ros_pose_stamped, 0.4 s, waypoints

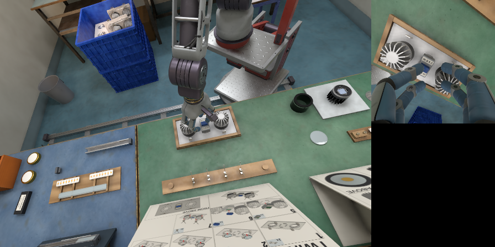R 727 167 96, 0 0 -100, 99 -11 0, 29, tips 18 -23 146, 18 22 147, -18 22 146, -18 -22 147. Base. Camera 926 407 655, -25 -43 -87, -66 73 -17
pose: {position: {x: 0.7272, y: 0.1667, z: 0.0961}, orientation: {x: -0.746, y: -0.666, z: 0.000, w: 0.001}}
gripper: {position: 0.0292}
thumb: {thumb_x: 0.0184, thumb_y: -0.0231, thumb_z: 0.1459}
index: {index_x: 0.0184, index_y: 0.0221, index_z: 0.1468}
middle: {middle_x: -0.0184, middle_y: 0.0219, middle_z: 0.1465}
ring: {ring_x: -0.0184, ring_y: -0.0222, ring_z: 0.1465}
base: {forward: 0.0000, left: 0.0000, turn_left: 0.000}

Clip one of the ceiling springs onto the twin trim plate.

pose: {position: {x: 0.8148, y: 0.2217, z: 0.0960}, orientation: {x: -0.537, y: -0.843, z: 0.002, w: 0.001}}
gripper: {position: 0.0302}
thumb: {thumb_x: 0.0184, thumb_y: -0.0227, thumb_z: 0.1461}
index: {index_x: 0.0184, index_y: 0.0237, index_z: 0.1468}
middle: {middle_x: -0.0184, middle_y: 0.0229, middle_z: 0.1465}
ring: {ring_x: -0.0184, ring_y: -0.0232, ring_z: 0.1465}
base: {forward: -0.0001, left: 0.0000, turn_left: 0.000}
